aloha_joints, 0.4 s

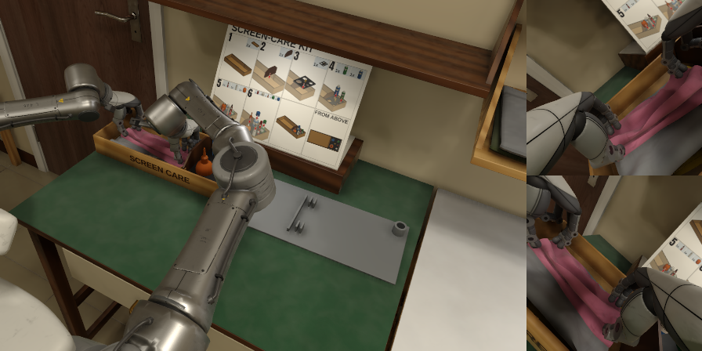R joints 100 22 -86 59 -108 61 -122, 759 97 36, 5 -1 -100, 99 12 5, 38, tips 14 23 134, 26 77 135, 7 78 135, -11 44 71. L joints 69 61 -61 94 62 -60 41, 782 290 39, 5 0 -100, -98 19 -5, 25, tips 15 -29 134, 26 -71 135, 7 -70 135, -11 -44 71. Torso joints 497. Base. Camera -63 -428 800, 72 24 -65, 39 -92 9
[1.196, 1.072, -1.063, 1.641, 1.084, -1.050, 0.715, 0.24, 0.015, -0.029, 0.134, 0.026, -0.071, 0.135, 0.007, -0.070, 0.135, -0.011, -0.044, 0.071, 1.742, 0.385, -1.502, 1.023, -1.883, 1.063, -2.125, 0.37, 0.014, 0.023, 0.134, 0.026, 0.077, 0.135, 0.007, 0.078, 0.135, -0.011, 0.044, 0.071, 0.497, 0.000, 0.000, 0.000]

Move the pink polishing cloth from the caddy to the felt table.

[1.196, 1.059, -1.065, 1.622, 1.081, -1.043, 0.707, 0.23, 0.015, -0.030, 0.134, 0.026, -0.071, 0.135, 0.007, -0.072, 0.135, -0.011, -0.043, 0.071, 1.742, 0.388, -1.506, 1.037, -1.891, 1.062, -2.110, 0.36, 0.014, 0.025, 0.134, 0.026, 0.077, 0.135, 0.007, 0.078, 0.135, -0.011, 0.044, 0.071, 0.497, 0.000, 0.000, 0.000]
